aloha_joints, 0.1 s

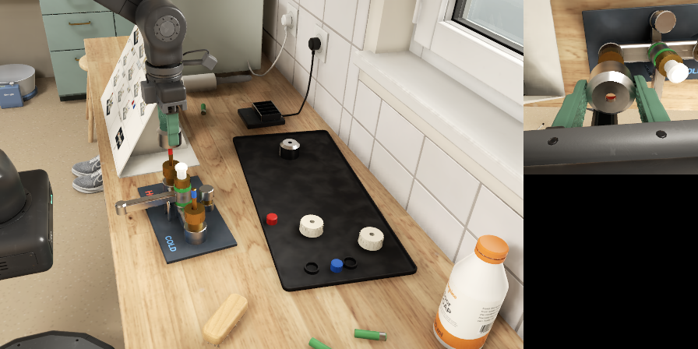R joints -7 20 106 0 55 0, 428 -21 160, 0 0 -100, 12 -99 0, 48. Torso joints 542. Base. Camera 299 -918 670, 29 78 -56, 95 -32 4
[-0.120, 0.346, 1.845, -0.001, 0.954, 0.005, 0.44, 0.542, 0.000, 0.000, 0.000]

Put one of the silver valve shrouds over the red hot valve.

[-0.121, 0.370, 1.863, -0.001, 0.910, 0.006, 0.35, 0.542, 0.000, 0.000, 0.000]
